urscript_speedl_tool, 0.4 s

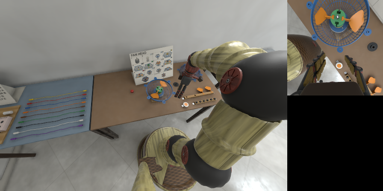R 272 620 405, -5 99 -12, 35 13 93, 71. Base. Camera 791, 0 86 52, 100 0 0

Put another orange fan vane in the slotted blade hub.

speedl(in_tool([-0.190, 0.178, 0.036, -0.06, 0.21, 1.61]), a=5)
rq_move(117)
set_base([0.000, 0.000, 0.000])
